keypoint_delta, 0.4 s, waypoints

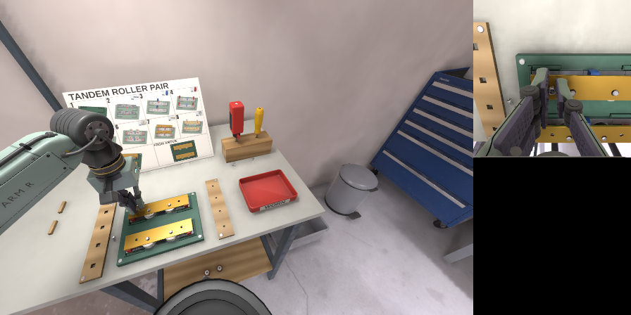R -279 426 275, 0 100 0, 95 0 30, 8. Base. Head -18 43. Camera 487, 0 68 74, 100 0 0

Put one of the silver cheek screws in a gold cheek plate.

R500505499508499502493499497 B500500500
